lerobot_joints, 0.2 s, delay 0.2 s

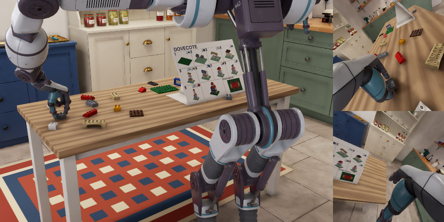R joints 39 145 -49 141 48 -4 75, 406 -489 352, 0 0 -100, 100 0 0, 119, tips 21 -14 152, 30 130 154, 6 130 155. L joints 97 102 -114 94 148 -37 -97, 387 674 27, 1 -1 -100, -71 70 -2, 22, tips 22 -29 153, 22 -88 154, 8 -54 92. Torso joints 456. Base. Camera -1159 608 594, 90 -25 -35, -26 -97 0
{"right_j1.pos": 39.4, "right_j2.pos": 145.0, "right_j3.pos": -48.8, "right_j4.pos": 141.4, "right_j5.pos": 47.9, "right_j6.pos": -3.8, "right_j7.pos": 74.8, "right_grip.pos": 100, "right_thumb_x.pos": 21.3, "right_thumb_y.pos": -13.6, "right_thumb_z.pos": 151.9, "right_index_x.pos": 30.0, "right_index_y.pos": 129.6, "right_index_z.pos": 153.6, "right_middle_x.pos": 5.7, "right_middle_y.pos": 130.3, "right_middle_z.pos": 154.5, "left_j1.pos": 96.9, "left_j2.pos": 101.7, "left_j3.pos": -114.3, "left_j4.pos": 94.0, "left_j5.pos": 147.8, "left_j6.pos": -36.7, "left_j7.pos": -97.3, "left_grip.pos": 18, "left_thumb_x.pos": 21.9, "left_thumb_y.pos": -29.1, "left_thumb_z.pos": 153.2, "left_index_x.pos": 22.3, "left_index_y.pos": -87.8, "left_index_z.pos": 154.3, "left_middle_x.pos": 8.4, "left_middle_y.pos": -54.2, "left_middle_z.pos": 92.4, "t1.pos": 456.1, "forward.pos": 0.0, "left.pos": 0.0, "turn_left.pos": 0.0}

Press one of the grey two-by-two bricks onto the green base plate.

{"right_j1.pos": 39.4, "right_j2.pos": 145.0, "right_j3.pos": -48.8, "right_j4.pos": 141.4, "right_j5.pos": 47.9, "right_j6.pos": -3.8, "right_j7.pos": 74.8, "right_grip.pos": 100, "right_thumb_x.pos": 21.2, "right_thumb_y.pos": -13.5, "right_thumb_z.pos": 151.9, "right_index_x.pos": 30.0, "right_index_y.pos": 129.5, "right_index_z.pos": 153.6, "right_middle_x.pos": 5.7, "right_middle_y.pos": 130.2, "right_middle_z.pos": 154.5, "left_j1.pos": 96.9, "left_j2.pos": 101.8, "left_j3.pos": -114.2, "left_j4.pos": 94.2, "left_j5.pos": 147.7, "left_j6.pos": -36.5, "left_j7.pos": -97.3, "left_grip.pos": 15, "left_thumb_x.pos": 21.8, "left_thumb_y.pos": -32.2, "left_thumb_z.pos": 153.1, "left_index_x.pos": 22.3, "left_index_y.pos": -85.2, "left_index_z.pos": 154.3, "left_middle_x.pos": 8.4, "left_middle_y.pos": -54.2, "left_middle_z.pos": 93.5, "t1.pos": 456.1, "forward.pos": 0.0, "left.pos": 0.1, "turn_left.pos": 0.0}
